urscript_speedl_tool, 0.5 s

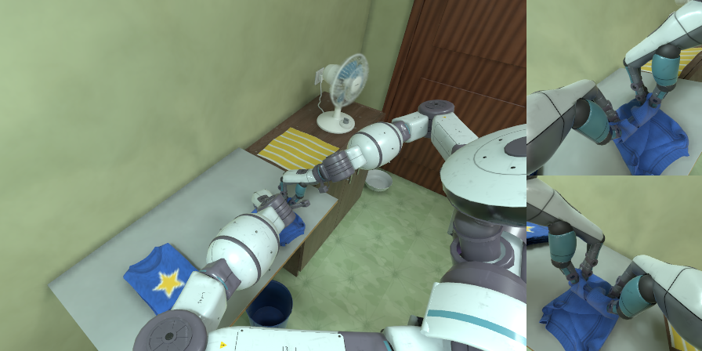R 85 870 786, -21 98 -7, -84 -14 53, 1, tips 21 43 154, 31 64 155, 6 66 156. L 11 870 715, 7 98 19, 48 14 -87, 0, tips 21 -43 154, 29 -63 155, 6 -62 155. Camera 970, 0 69 73, 100 0 0

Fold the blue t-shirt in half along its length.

speedl(in_tool([-0.007, 0.079, -0.066, 0.01, 0.01, 0.00]), a=5) # right
rq_move(255) # right
set_thumb([0.000, 0.000, 0.000]) # right
set_index([0.000, 0.000, 0.000]) # right
set_middle([0.000, 0.000, 0.000]) # right
speedl(in_tool([-0.008, -0.079, -0.064, -0.02, 0.01, -0.01]), a=5) # left
rq_move(255) # left
set_thumb([0.000, 0.000, 0.000]) # left
set_index([0.000, 0.000, 0.000]) # left
set_middle([0.000, 0.000, 0.000]) # left
